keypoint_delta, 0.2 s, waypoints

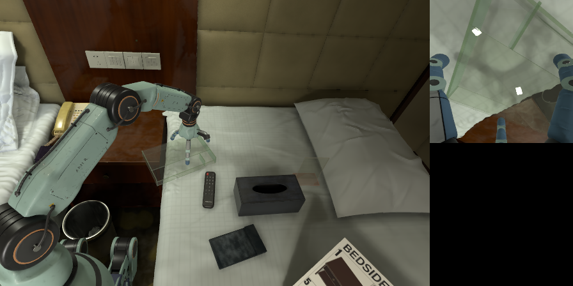R -59 853 810, 0 100 -1, -87 0 -49, 142, tips 0 -97 137, 84 48 138, -84 48 138. Base. Camera 1444, 5 71 70, 100 -7 0

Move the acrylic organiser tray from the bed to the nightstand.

R500500500t500512508i488493508m512494508 B500500500
